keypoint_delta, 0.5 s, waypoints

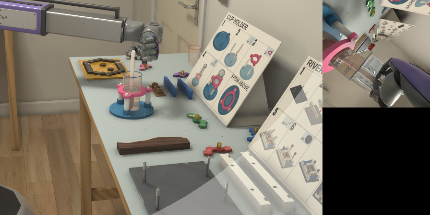R -71 473 1588, -71 2 -71, 71 0 -71, 0, tips 17 36 105, 19 57 104, 7 33 70, -8 29 64, -17 31 56. Base. Camera 659, 2 37 93, 100 -4 0

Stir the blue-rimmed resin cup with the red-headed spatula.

R512502526500500499500500499t501503496i501495497m500500500r500500499l501500501 B500500500
